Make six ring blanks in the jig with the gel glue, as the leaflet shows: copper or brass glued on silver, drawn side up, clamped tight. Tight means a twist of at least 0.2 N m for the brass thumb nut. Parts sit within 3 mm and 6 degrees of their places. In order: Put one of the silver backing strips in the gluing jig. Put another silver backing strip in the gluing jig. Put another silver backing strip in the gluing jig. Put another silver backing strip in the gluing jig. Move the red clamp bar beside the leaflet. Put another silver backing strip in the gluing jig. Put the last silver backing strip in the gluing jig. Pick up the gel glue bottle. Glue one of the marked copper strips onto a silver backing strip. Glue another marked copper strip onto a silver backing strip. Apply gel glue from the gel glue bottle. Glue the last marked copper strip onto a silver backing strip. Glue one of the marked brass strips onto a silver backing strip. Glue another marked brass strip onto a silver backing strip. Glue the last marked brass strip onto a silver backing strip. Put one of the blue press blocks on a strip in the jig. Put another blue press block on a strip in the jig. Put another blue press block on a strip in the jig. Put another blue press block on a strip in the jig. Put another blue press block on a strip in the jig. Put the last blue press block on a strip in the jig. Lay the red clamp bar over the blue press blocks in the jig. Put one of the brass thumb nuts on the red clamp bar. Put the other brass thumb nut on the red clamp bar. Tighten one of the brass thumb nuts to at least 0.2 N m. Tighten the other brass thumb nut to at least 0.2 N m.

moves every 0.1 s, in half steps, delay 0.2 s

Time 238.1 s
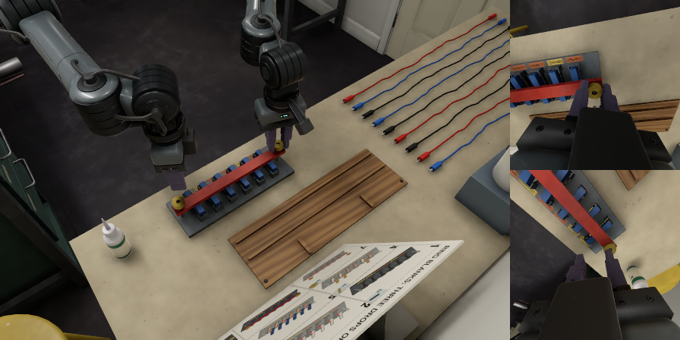C553 R462653357501600500522500402034e398593406 L513663389500600500595500530023e504591475

R498518477500438500500e490502467
R502514479500450500500e494502472
R504510483500464500500e496502480
R501506493500482500500
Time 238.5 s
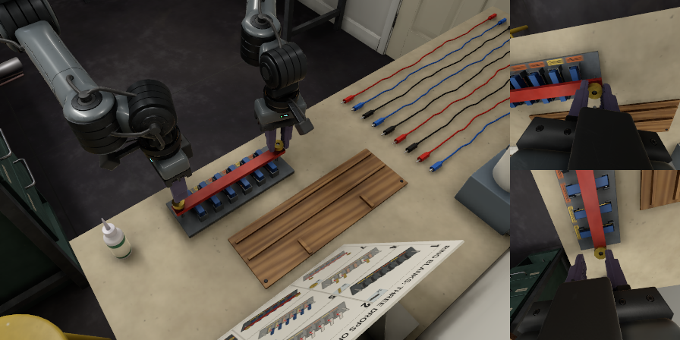C553 R461657352500600500566500425034e398594400 L513663389500600500595500530023e504591475

hold
hold
R503514501
R503528501498500501500
